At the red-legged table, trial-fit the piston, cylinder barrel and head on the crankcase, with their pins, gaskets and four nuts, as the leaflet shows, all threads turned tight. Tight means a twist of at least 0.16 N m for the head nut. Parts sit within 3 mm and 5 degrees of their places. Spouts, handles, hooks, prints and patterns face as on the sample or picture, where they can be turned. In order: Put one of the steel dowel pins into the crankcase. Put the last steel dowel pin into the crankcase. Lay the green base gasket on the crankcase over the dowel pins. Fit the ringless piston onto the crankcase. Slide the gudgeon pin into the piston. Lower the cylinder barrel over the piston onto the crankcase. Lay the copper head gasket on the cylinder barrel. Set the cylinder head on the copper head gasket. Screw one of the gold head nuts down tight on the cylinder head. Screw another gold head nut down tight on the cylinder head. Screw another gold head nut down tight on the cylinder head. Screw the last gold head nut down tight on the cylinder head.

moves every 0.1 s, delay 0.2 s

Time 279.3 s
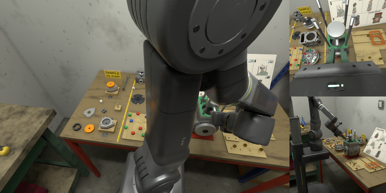C545 R576622337510571570599500486018e510509285 E509546

hold
hold
R500500503
R501500507
R501500509
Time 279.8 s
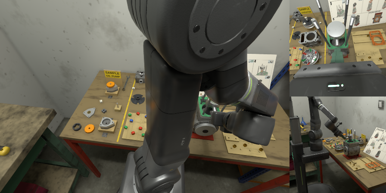C545 R576622338510571570599500486000e510509285 E509546

R500500509
R500500508
R500499508
R501499509
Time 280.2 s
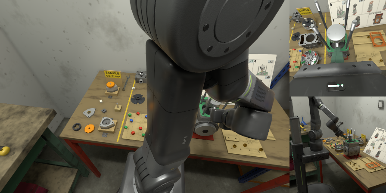C545 R577623341510571570599500486000e511509286 E509546

R501500509
R501500508
R500500506
R500500504
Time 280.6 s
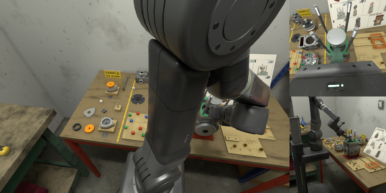C545 R577623344510571570599500486000e513509287 E509546

hold
hold
hold
R498497491
R494495481500498500500
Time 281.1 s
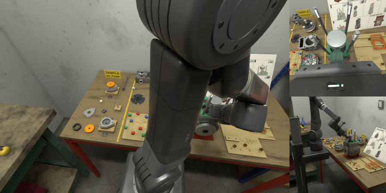C545 R577623346510571570599500486000e513509287 E509546

R480496476498492500500
R465500476496484500540
R454504483494478500540
R449507492493474500540
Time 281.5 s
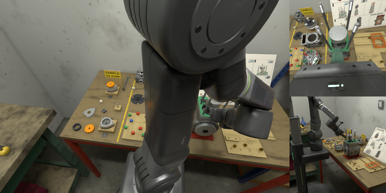C545 R574621339507571570600500491000e509509285 E509546

R450509506493471499540
R453509518493470498540
R459507528493471498540
R464506534494472497540
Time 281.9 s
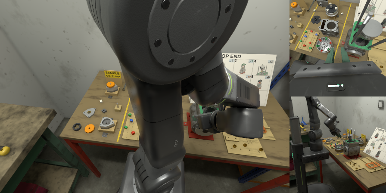C545 R553624336483578561596499527032e503509282 E509546

R467507538495472496538
R470508540495472496500
R477511540496471496500
R485516540496471495500
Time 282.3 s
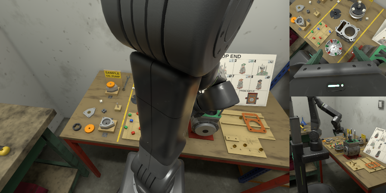C545 R537627349465584542576500565110e508509285 E509546

R495521539497471494500
R503524538498471494500
R511524534498474494500
R514523528499478495500
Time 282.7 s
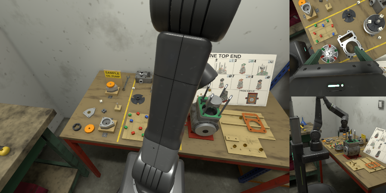C545 R531634366459589518541500591110e518511305 E509546

R512517519500484496500
R508510511500490497500
R503504505
R500501501501499500500
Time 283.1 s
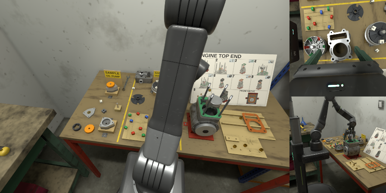C545 R535643378461592504511501599110e524518326 E509546

hold
hold
hold
hold
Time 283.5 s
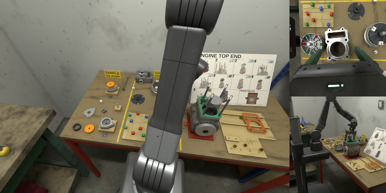C545 R537645380462593502504500600110e525520328 E509546

hold
R500499498
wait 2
R499499499
hold
R498503499
R496509500
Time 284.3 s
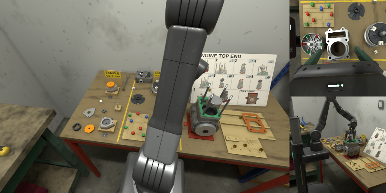C545 R537644380462593502505500600110e524519328 E509546

R494513500
R495515500
R497514499
R499513499
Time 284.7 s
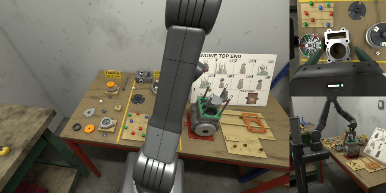C545 R535649380462593502505500600110e525520330 E509546

R499511499
R499510499
R500506499
R500502499
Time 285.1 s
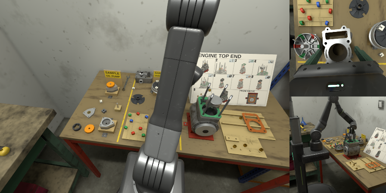C545 R535654380462593502505500600110e526523335 E509546

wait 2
R500500499500500500460
R500500499500500500460
R499499499500500500460
R499499499
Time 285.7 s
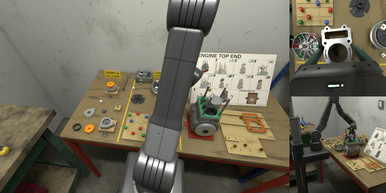C545 R535656380462593502505500600110e526524336 E509546

R500499499500500500460
R500500499500500500490
R500494499500500500490
R500484499500500500490
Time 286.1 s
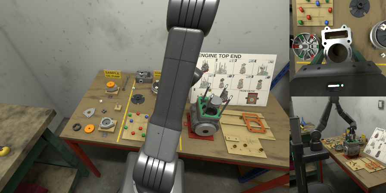C545 R535656380462593502505500600085e526524336 E509546

R499473499
R500463499
R500461500
R500462500
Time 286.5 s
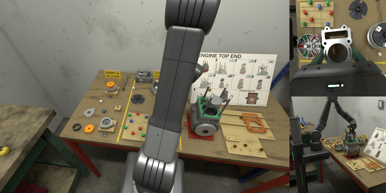C545 R534648379463593501505501600085e525521331 E509546

R500463500
R500463499
R500464499
R500464499
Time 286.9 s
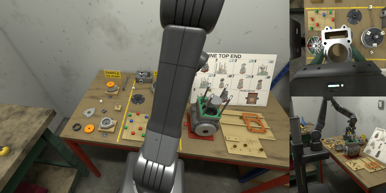C545 R535633380463593501505501600085e521516321 E509546

R501462497501505500500
R504459492501513500500
R508454486500521500500
R511450483500528500500
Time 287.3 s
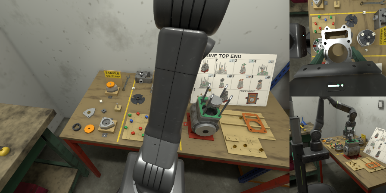C545 R535617379463593504510500599085e518513310 E509546

R512449482501531500500
R513449480501532501500
R515450481500532501500
R517452481500532500500
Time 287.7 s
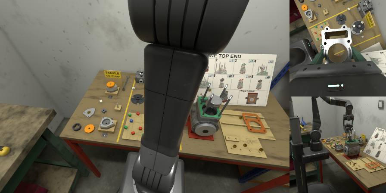C545 R540597372468593519551500586085e511509291 E509546

R522458482500533500500
R529467482501533500500
R537477484501532500500
R545485485500532500500
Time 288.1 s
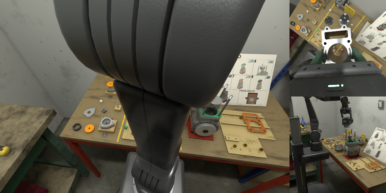C545 R549578364481593532586500551085e503509275 E509546

R551493486500532500500
R553498486500531500500
R543505489501525500500
R525514494501514500500
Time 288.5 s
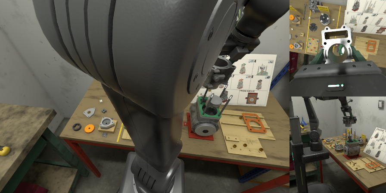C545 R569573357498593537600500505085e500510274 E509546

R509519497500505500500
R502518499
R499511500500500499500
R499503500
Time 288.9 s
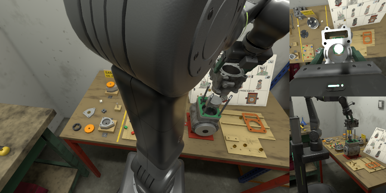C545 R578580354505593537599501486085e502509278 E509546

R499498500
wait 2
R499497499501500500500
R499498499
R499500500
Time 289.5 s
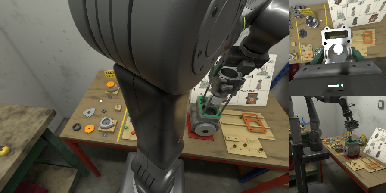C545 R579583355505593537599500486085e503509278 E509546

R499502501
R499503500
R499502499
R499501499
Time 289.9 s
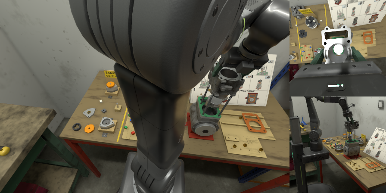C545 R579584355505593537599500486085e503509278 E509546

R499501499
hold
hold
hold
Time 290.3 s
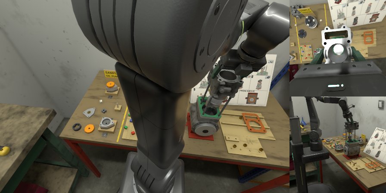C545 R578586355505593537599500486085e503509279 E509546

R499505499
R499513499
R499518499
R499519499
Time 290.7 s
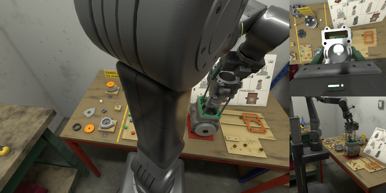C545 R578588355505593537599500486085e503509279 E509546

R499519499
R499519499
R499519499
R499519499
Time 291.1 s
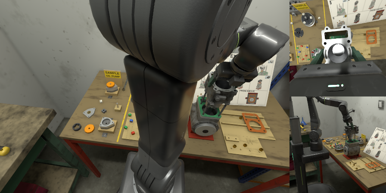C545 R579598355505593537599500486085e505509281 E509546

R499519499
R499520499
R499519499
R499517499
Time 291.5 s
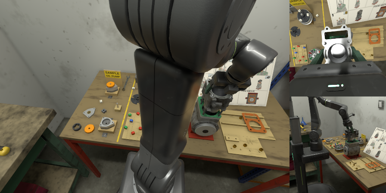C545 R579608355505593537599500486085e508509285 E509546

R499513499
R499509500
R499506500
R499506500
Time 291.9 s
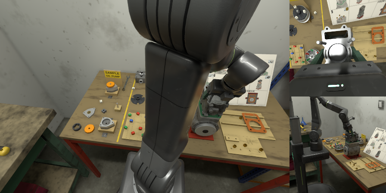C545 R579616355505593537599500486085e512509288 E509546

R499507500
R499511501
R499514501
R499517502
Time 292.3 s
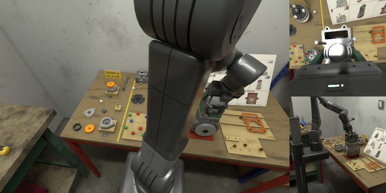C545 R579617355505593537599500486085e514509290 E509546

hold
R499517502
hold
hold
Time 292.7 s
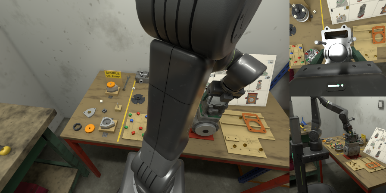C545 R579617355505593536599500486085e515509291 E509546

R500517503
hold
R500511502
R500502501502500500516
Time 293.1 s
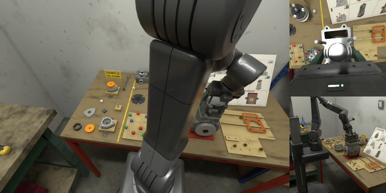C545 R579617355505593536599500485085e515509291 E509546

R499500500
hold
hold
hold
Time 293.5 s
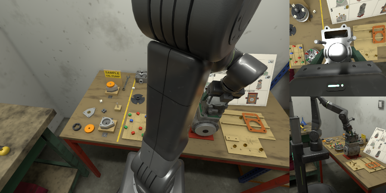C545 R578617354505593536599500485089e513509289 E509546

hold
hold
hold
R500501501
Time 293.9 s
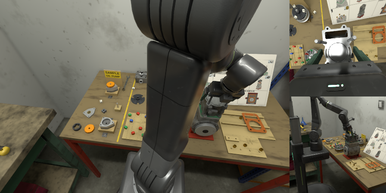C545 R578617354505593537599500485101e513509289 E509546

hold
hold
R500494503498500500500
R500488507495500500500
R501488514489500501500
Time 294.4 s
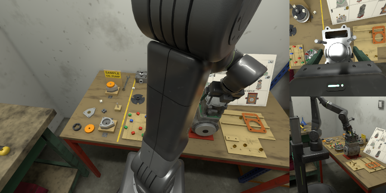C545 R578617355505593537599500485101e513509289 E509546

R502492521484499502500
R503494525482499503500
R503494524482500503500
R502495518485500502500
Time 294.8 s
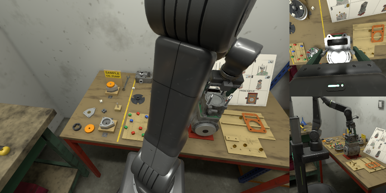C545 R579613362503598520599500486101e516510294 E509546

R501496511490500501500
R500498505495500500500
R500499501499500500500
hold
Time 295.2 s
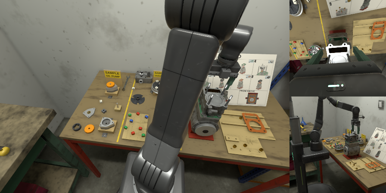C545 R580611368500600501599500486101e522512307 E509546

R499499499501500500464
hold
R499500499500500500500
hold
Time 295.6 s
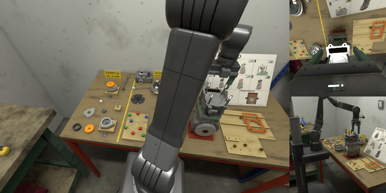C545 R580611369500600500599500486101e523512308 E509546

hold
hold
hold
hold
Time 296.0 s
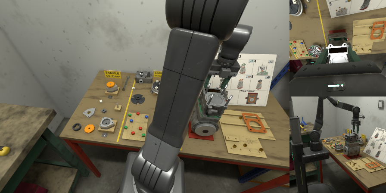C545 R580611369500600500599500486065e523512308 E509546

R499500500
R499505500
R499510499
R500512499
R500512500
R499513500
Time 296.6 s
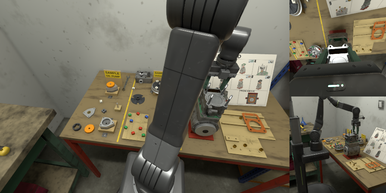C545 R580613369500600500599500486065e523513308 E509546

R499517500
R499518500
hold
hold
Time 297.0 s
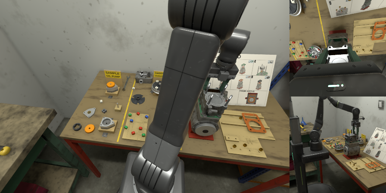C545 R581614369500600501599500486065e525513310 E509546

R499507500
R499493500
R499471500
R502453500
R512461500502500500500
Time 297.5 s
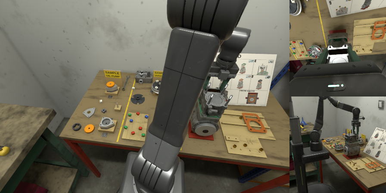C545 R580612369500600500599500486065e523513308 E509546

R525481503505500500540
R538503506507500499540
R546517507508500498540
R549525506508500499534
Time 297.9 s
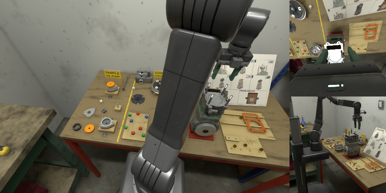C545 R588599370500600505599500486065e523512306 E509546

R548527503508499499500
R545530500509499498500
R542533496510500498500
R538537492509500498500
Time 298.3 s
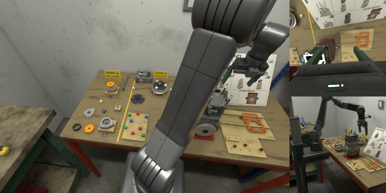C545 R609610372501599517599501487105e535516313 E509546

R536539489509500498500
R533540488509500498500
R532540487509500498500
R532540487508500498500
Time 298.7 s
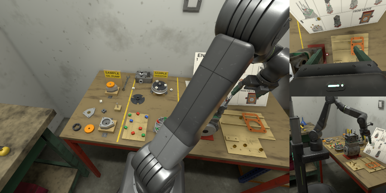C545 R626627368503595530599500487105e549522316 E509546

R533540486508500499500
R532540487509500499500
R532539487509500498500
R530537487508500498500
